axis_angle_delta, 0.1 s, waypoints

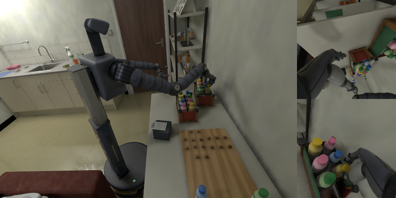R 727 -402 951, 0 0 -100, 97 -25 0, 20, tips 15 29 124, 25 62 126, 6 64 125, -10 43 56, -22 42 51. L 575 -94 972, -28 -96 7, 9 5 99, 96, tips 15 12 123, 21 -106 124, 4 -106 125, -13 -107 122, -28 -104 102. Base. Camera -310 -907 1572, 51 67 -54, 73 -67 -13

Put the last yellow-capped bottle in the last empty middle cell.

right position: -0.1 0.0 -0.4; rotation: -0.13 -0.25 -0.96 0.5; gripper: 0.5; thumb: 0.1 1.8 -0.6; index: -0.3 -1.2 -0.4; middle: 0.0 -0.8 -0.3; ring: 0.0 0.0 0.0; little: 0.1 0.0 0.0
left position: -0.1 0.0 0.0; rotation: 0.61 0.51 0.60 0.5
